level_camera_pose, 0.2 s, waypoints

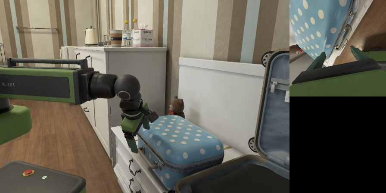R -14 332 685, 14 85 51, -40 52 -76, 96. Camera 484, 0 25 97, 100 0 0
R497583421514585551460552424096

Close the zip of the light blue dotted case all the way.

R493586419508590542475543413090
